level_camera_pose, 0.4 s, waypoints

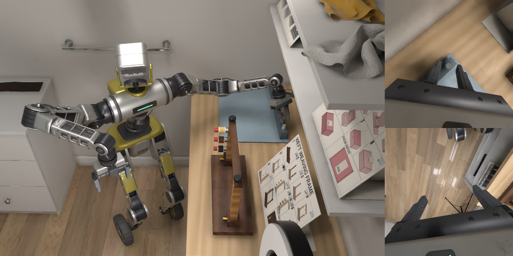R -308 1165 943, 0 100 0, 85 0 52, 110. L 477 1313 1475, 29 87 -41, -82 0 -57, 36. Base. Camera 1437, 0 68 73, 100 0 0
R423791486500600500585500552110 L619828619529587459418500443036 B500500500

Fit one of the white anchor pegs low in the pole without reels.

L620839617
